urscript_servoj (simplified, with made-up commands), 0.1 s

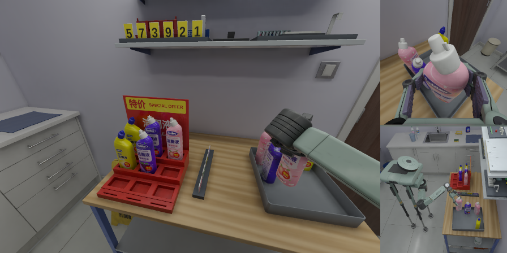R joints 73 103 -66 121 -120 93 76, 763 -165 258, 69 -41 -59, -51 -86 0, 74. Torso joints 618. Base. Camera 241 34 557, 83 33 -46, 37 -93 0
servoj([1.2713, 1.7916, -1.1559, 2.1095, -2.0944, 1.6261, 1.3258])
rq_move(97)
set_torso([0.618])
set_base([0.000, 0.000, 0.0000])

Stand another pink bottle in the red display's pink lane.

servoj([1.2224, 1.7939, -1.1158, 2.1692, -2.0493, 1.6061, 1.3056])
rq_move(128)
